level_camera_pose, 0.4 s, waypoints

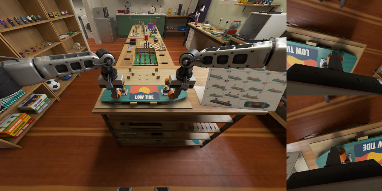R 180 371 369, 0 100 1, -100 0 1, 0. L -151 372 372, 0 100 1, -100 0 1, 0. Base. Head 0 45. Camera 473, 0 71 71, 100 0 0
R545593342500600501400500501000 L462593343500600501400500501000 B500500500 E500500

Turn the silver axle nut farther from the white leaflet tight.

R542592342500600501400500501000 L459592343500600500400500501000 E499500
